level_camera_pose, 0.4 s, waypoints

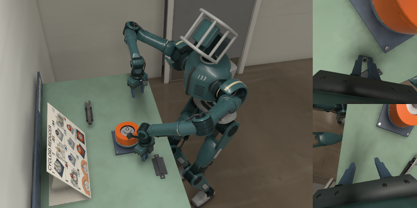R -73 1247 1416, 0 100 0, -73 0 -69, 54. L -24 1395 1078, 1 100 0, 60 -1 80, 16. Base. Camera 1408, 2 68 73, 100 -3 0
R482812604500600500427500431054 L494849520501600500560499580016 B500500500

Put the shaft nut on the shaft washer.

L489828525501600500519500598000
